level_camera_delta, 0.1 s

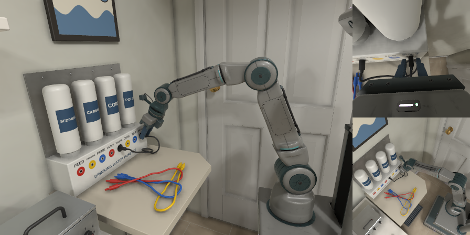R -161 342 882, -48 84 25, 46 0 89, 26. Base. Camera 424, -2 29 96, 100 6 0

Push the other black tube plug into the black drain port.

R512482487501495501500 B500500500
